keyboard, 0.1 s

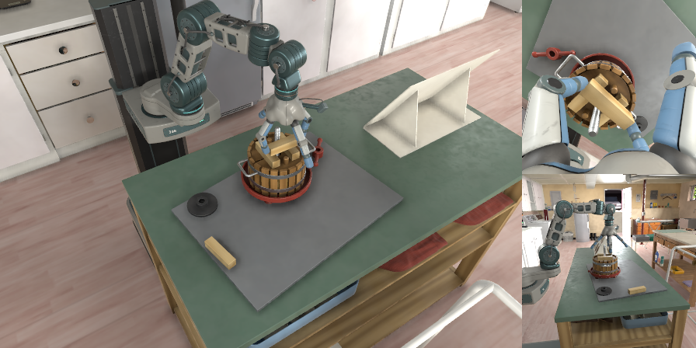R 56 767 880, 0 100 0, -86 0 -51, 99, tips 0 -59 157, 122 0 140, 0 58 158, -122 0 139. Base. Camera 1832, -1 71 70, 100 1 0

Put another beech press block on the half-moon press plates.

> a2 f2 w2 e1 x15
